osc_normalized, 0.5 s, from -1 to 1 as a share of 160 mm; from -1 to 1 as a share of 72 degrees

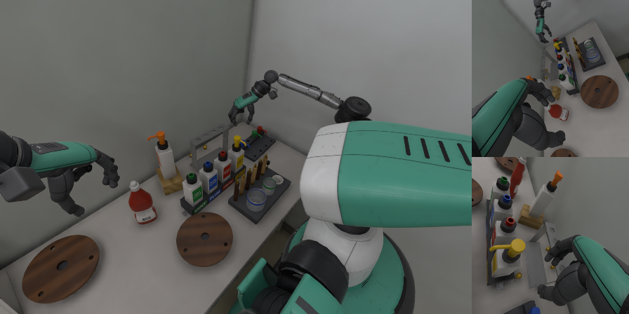R 580 -282 258, -1 2 -100, 62 78 1, 41, tips 14 19 125, 24 74 125, 6 75 125, -10 41 60, -22 40 54. L 430 328 464, 0 0 -100, -35 94 0, 53, tips 16 -13 125, 24 -81 126, 7 -81 126, -10 -40 66, -21 -39 60. Base. Camera 97 348 800, 45 -57 -69, -74 -67 7

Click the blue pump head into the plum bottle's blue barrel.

[0.244, -0.458, -0.444, -0.011, -0.004, 0.213, 0.13, 0.006, 0.001, 0.000, 0.000, 0.000, 0.000, 0.000, -0.001, 0.006, 0.001, -0.001, 0.019, 0.002, -0.005, 0.029, 0.000, 0.000, 0.000, 0.000, 0.000, 0.000, -0.12, 0.000, 0.000, 0.000, 0.000, 0.000, 0.000, 0.000, 0.000, 0.000, 0.000, 0.000, 0.000, 0.000, 0.000, 0.000, 0.000, 0.000, 0.000]
